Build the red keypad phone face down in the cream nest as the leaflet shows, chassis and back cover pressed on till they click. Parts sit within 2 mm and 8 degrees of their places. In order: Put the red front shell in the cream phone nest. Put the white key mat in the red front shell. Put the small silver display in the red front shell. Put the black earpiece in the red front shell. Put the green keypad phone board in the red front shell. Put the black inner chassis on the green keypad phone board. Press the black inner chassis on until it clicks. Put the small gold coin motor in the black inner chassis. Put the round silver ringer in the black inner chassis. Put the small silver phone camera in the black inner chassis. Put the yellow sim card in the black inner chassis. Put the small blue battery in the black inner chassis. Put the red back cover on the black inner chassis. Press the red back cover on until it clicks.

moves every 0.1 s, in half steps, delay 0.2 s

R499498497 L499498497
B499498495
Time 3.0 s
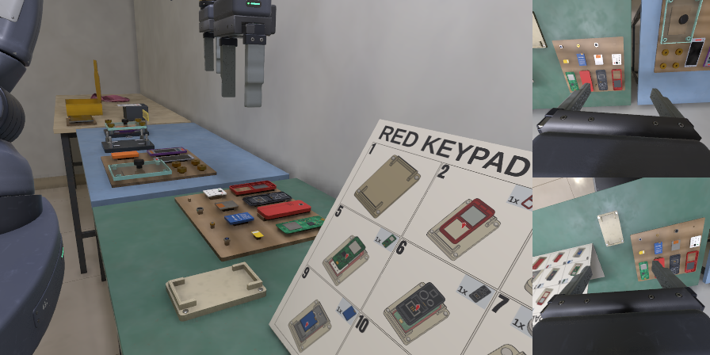C518 R490516382500600500466500594110e441447321 L471510468500600500466500594110e397452441

B497492482
B494485465
R499500493 B492478449
B490473439
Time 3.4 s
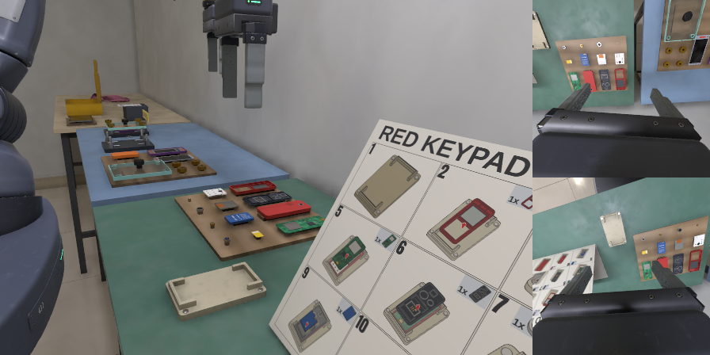C518 R491516377500600499469501595110e441448319 L475511463500600499469501595110e399452440

B489471434
B488472434
B489474439
B491479450
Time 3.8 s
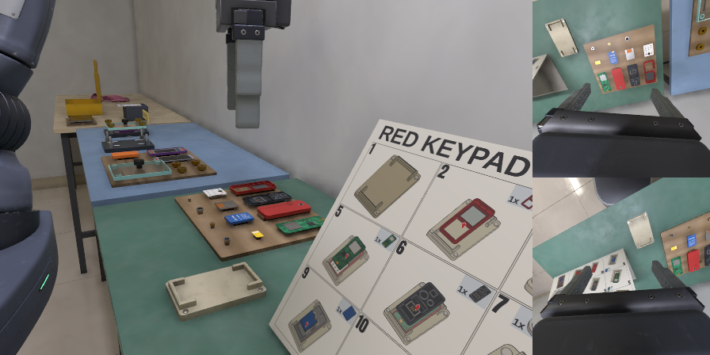C518 R493517343500600500487500599110e433447298 L492510431500600500487500599110e412452424

B494485464
B498492482
hold
hold
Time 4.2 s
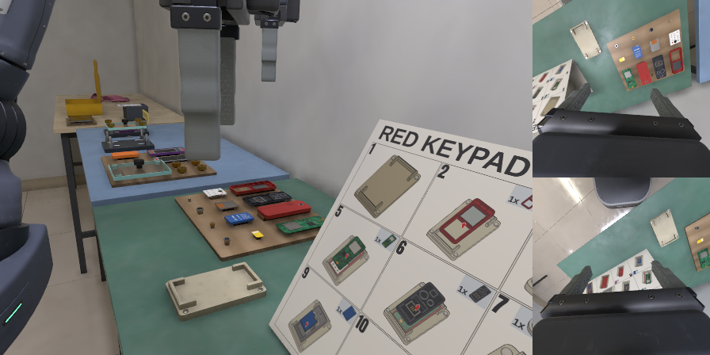C518 R490516320500600500500500600110e423447281 L501510407500600500500500600110e422452409

hold
hold
hold
hold
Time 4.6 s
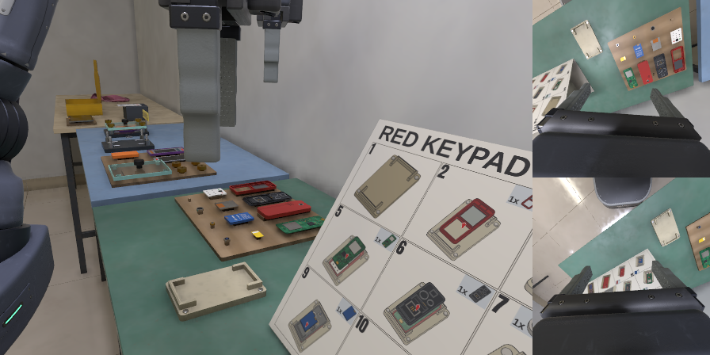C518 R490516320500600500500500600110e423448280 L501510407500600500500500600110e423452408

hold
L493510509500496500500
L486526523500490500500
L476548544500480500500
L469566562500474500500
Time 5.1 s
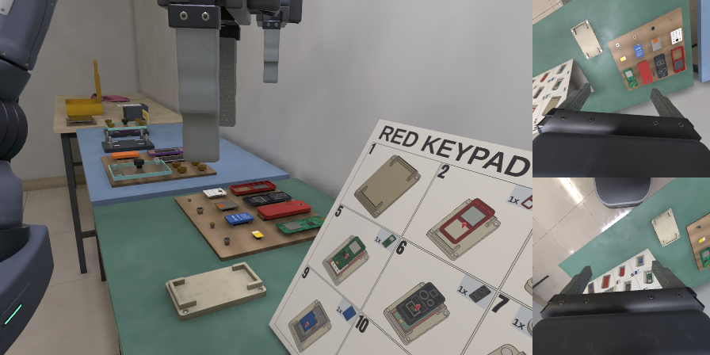C518 R490516320500600500500500600110e423447280 L501511408500600500499500600110e422452408

L462580573500468500500
L462582573500468498500
L461582575500468498500
L462578573502468500500
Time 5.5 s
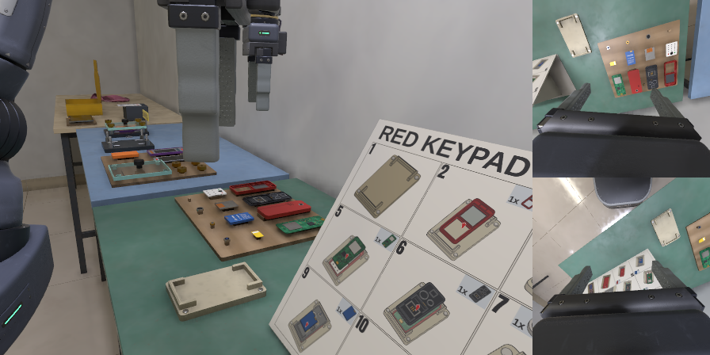C518 R490516320500600500500500600110e423448280 L495525420499600500482500598110e419452411

L469566560502474500500
L474554548500478500500
L481534531500486500500
L488520519500492500500
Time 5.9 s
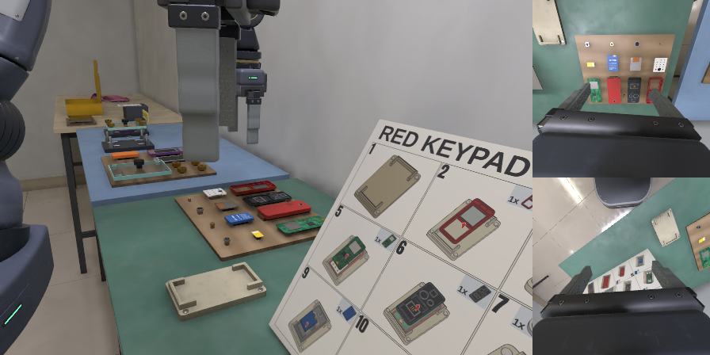C518 R490516320500600500500500600110e423448280 L488541435500600500460500592110e418453414

L493508507
L498502502502498500500
L498498498
hold
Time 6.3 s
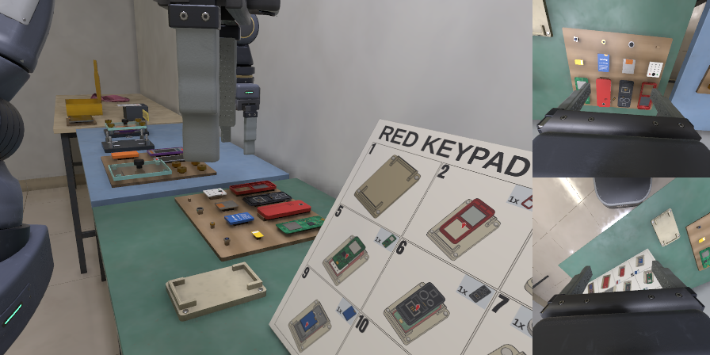C518 R490516320500600500500500600110e423448280 L485547440500600499454500589110e419454416

L498498500500500498460
L501506510500500498460
L502514522500500500460
L504530547500500500460
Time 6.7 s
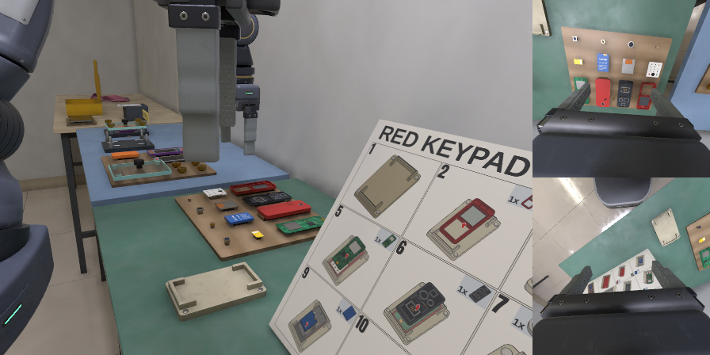C518 R490516320500600500500500600110e423448280 L485547440500600500453500588110e419454415

L508544569500500500469
L509554583
L511556587
L509552583
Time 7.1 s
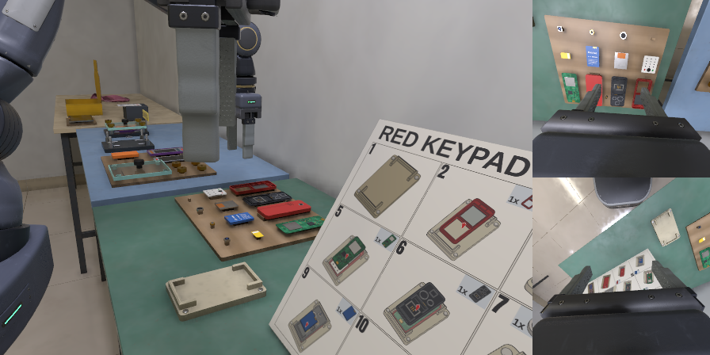C518 R490516320500600500500500600110e423448280 L487554450500600500453500588064e425457419

L508546571
L505538553500498498500
L505532539
L502524520
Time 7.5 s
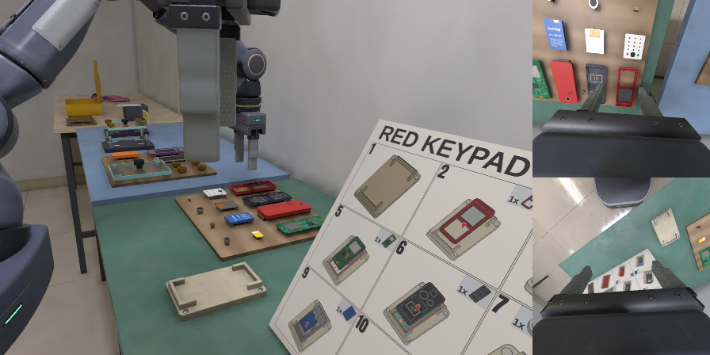C518 R490516320500600500500500600110e423447280 L489565467500600500453500588062e434468427

L499518506
L498508500
hold
L498498498
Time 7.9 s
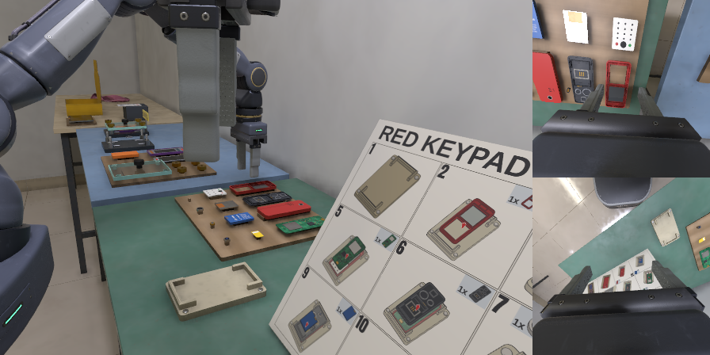C518 R490516320500600500500500600110e423447280 L490571473500600499452501588062e437473431

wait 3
L498496498
L496494496
hold
hold
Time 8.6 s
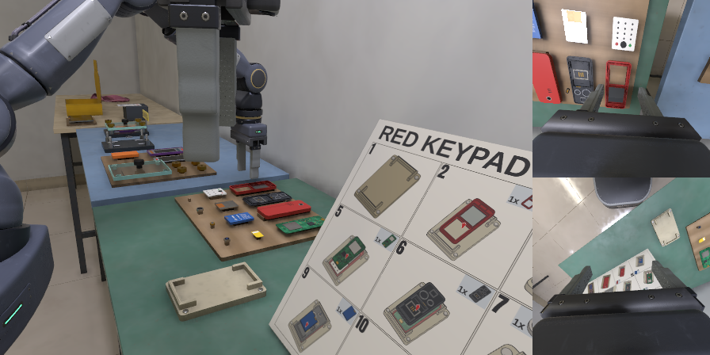C518 R490516320500600500500500600110e423447280 L490572473500600500452501588062e437473431

hold
L498506498500502500500
L498514498
L496520496502502500500
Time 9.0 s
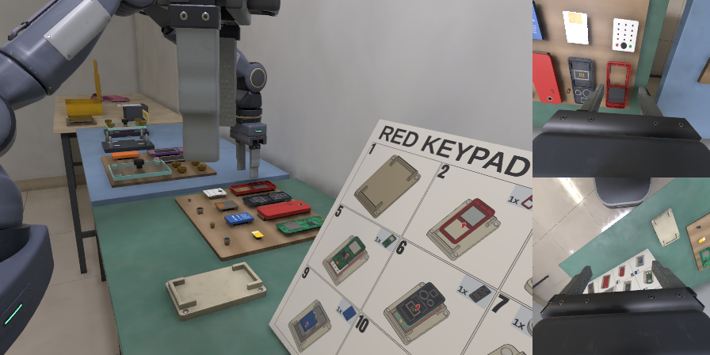C518 R490516320500600500500500600110e423447280 L490572472500600500452501588062e437472430

L496520496502502500500
L498514498500502500500
L498510498
L498504498
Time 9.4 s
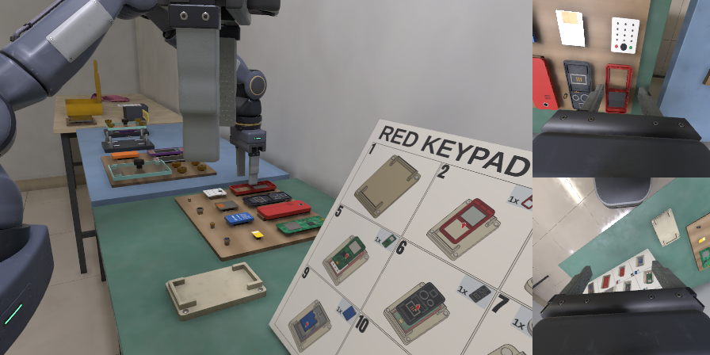C518 R490516320500600500500500600110e423447280 L489576472500600500454500589062e438474431

L498500498
hold
L498498498500500500485
hold
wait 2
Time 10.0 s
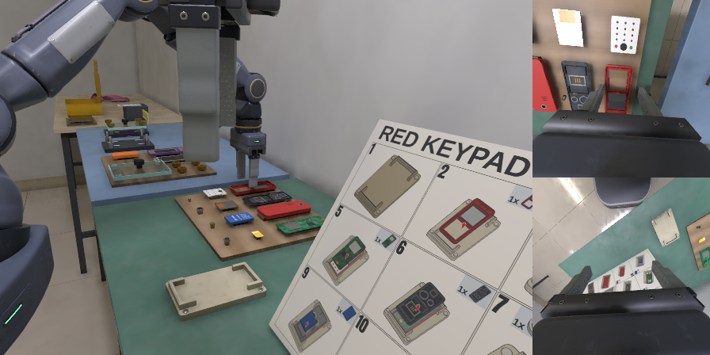C518 R490516320500600500500500600110e423447280 L490577472500600500454500589062e438475431

hold
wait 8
L498496500500500500515
hold
hold
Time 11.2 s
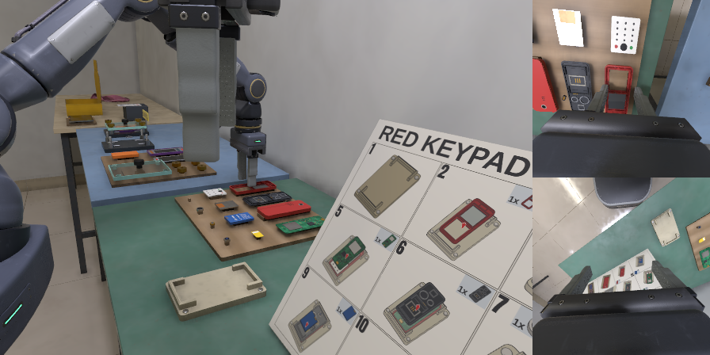C518 R490516320500600500500500600110e423447280 L489577472500600500454500589047e438475431

hold
hold
L498498498
L498492498
L498480498
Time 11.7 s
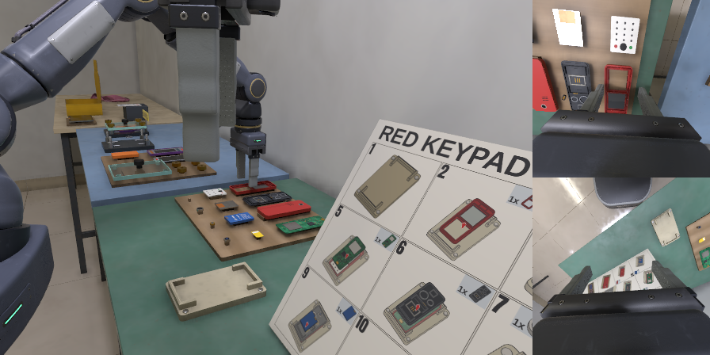C518 R490516320500600500500500600110e423447280 L489577472500600500454500589062e438475432

L498472498
L498472498
L498480498
hold
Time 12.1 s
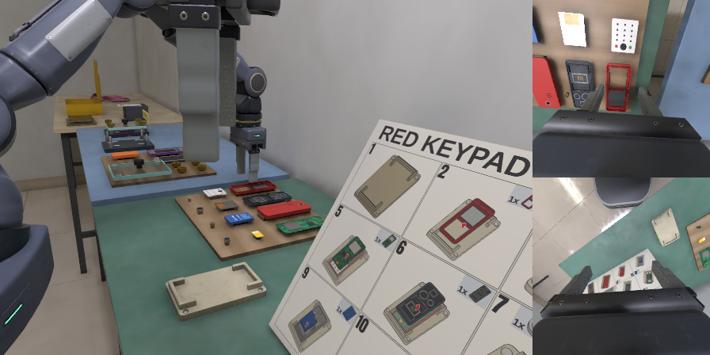C518 R490516320500600500500500600110e423447280 L489573472500600500454500589062e437473431

hold
hold
L500506500
L500514500
L500518500500498500500
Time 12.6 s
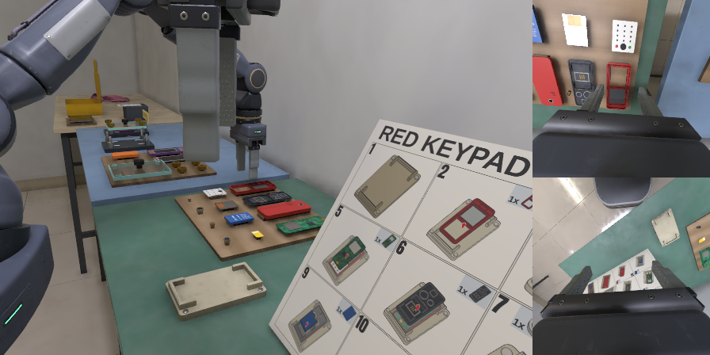C518 R490516320500600500500500600110e423447280 L489572472500600500454500589062e437472430

L498518498
L498514500
L498510500
L498506498
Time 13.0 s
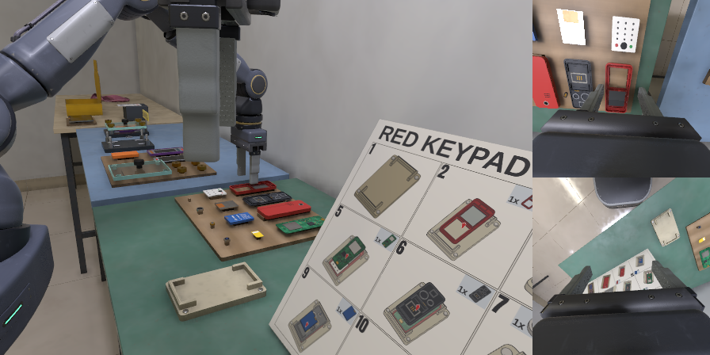C518 R490516320500600500500500600110e423447280 L490576472500600500453500589062e438474431

hold
L498498498
L498496500500500500485
hold
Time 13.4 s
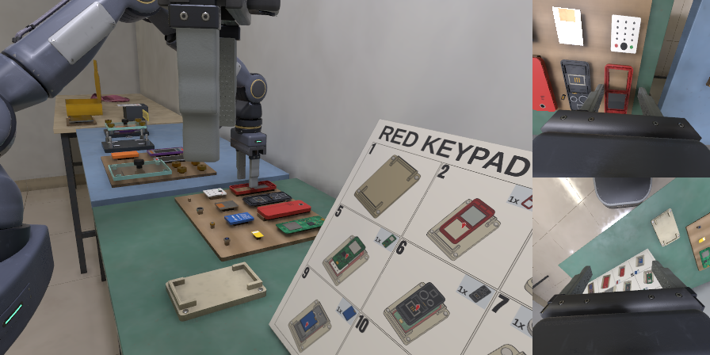C518 R490516320500600500500500600110e423447280 L490577472500600500453500588062e438475432

L498498498
hold
hold
hold
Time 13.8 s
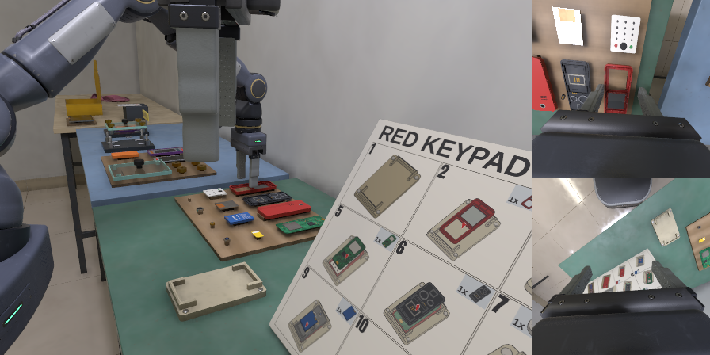C518 R490516320500600500500500600110e423447280 L490577472500600500453500588058e438475432

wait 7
L498498498502500500515
hold
hold
hold
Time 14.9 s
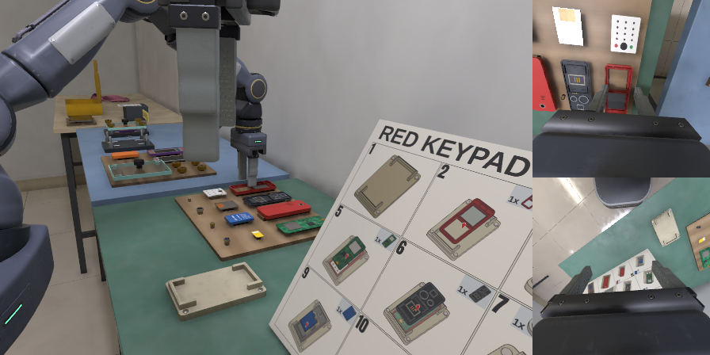C518 R490516320500600500500500600110e423447280 L490577472500600500453500588047e439475431

hold
hold
L498492498
L498480500
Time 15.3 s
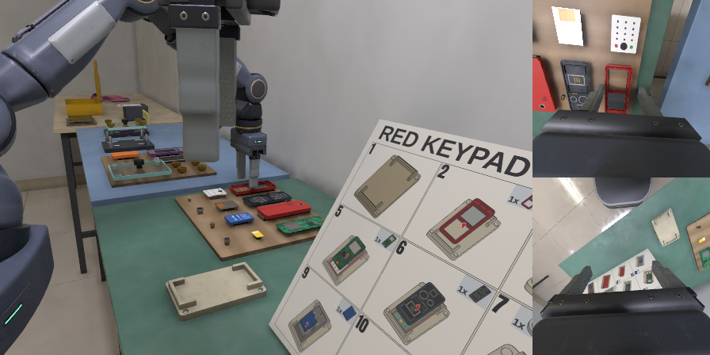C518 R490516320500600500500500600110e423447280 L490577472500600500453500588062e439475431

L498472500
L500470498
L500478498
hold
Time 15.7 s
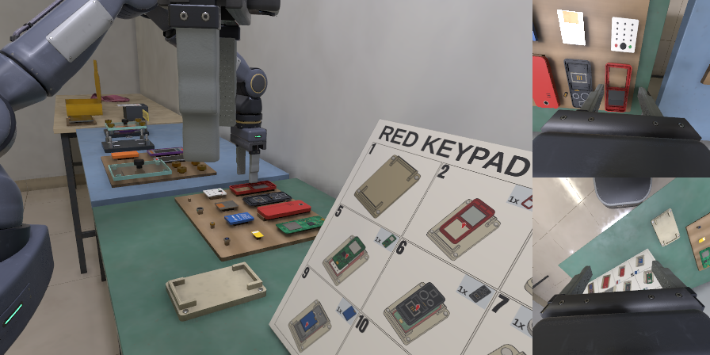C518 R490516320500600500500500600110e423447280 L490574472500600500453500588062e438474431

L498496498
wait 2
L498506498
L498514498
L496520500
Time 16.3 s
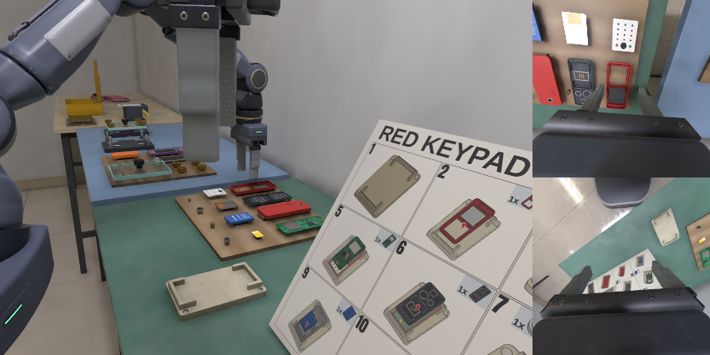C518 R490516320500600500500500600110e423447280 L490572472500600500453500588062e437473430

L498518500
L498514498
L498510498500500498500
hold
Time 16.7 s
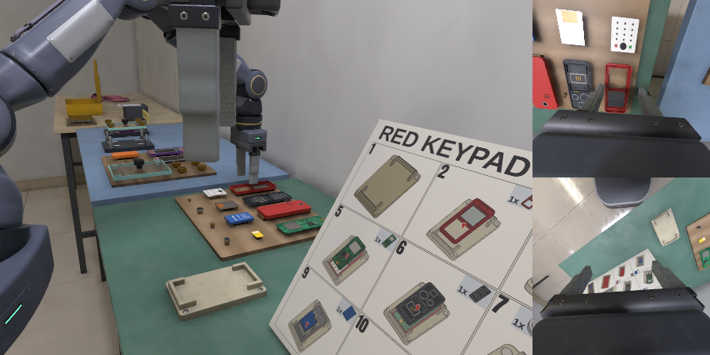C518 R490516320500600500500500600110e423447280 L490576472500600500453500588062e438474431

hold
hold
L498498498500500500485
hold
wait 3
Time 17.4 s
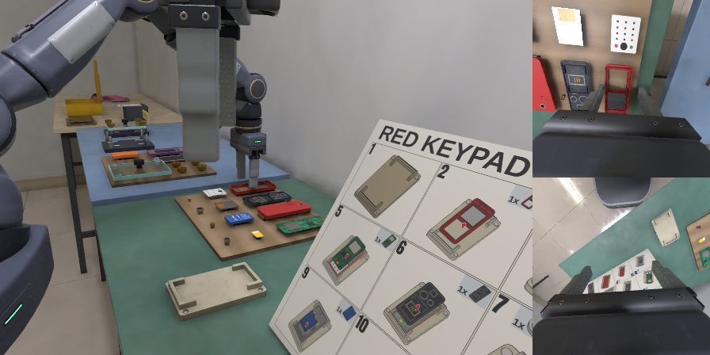C518 R490516320500600500500500600110e423447280 L490577472500600500453500589062e438475431

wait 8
L498498498500500500515
hold
hold
hold
hold
